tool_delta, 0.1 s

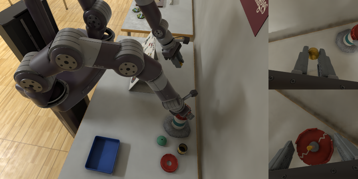R 231 743 451, 45 84 32, 58 0 -81, 94. L 219 615 653, 52 85 -10, -51 22 -83, 24. Base. Camera 917, -2 78 62, 100 3 0

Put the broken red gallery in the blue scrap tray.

R497501505500500500500 L500500500500500500491 B500500500
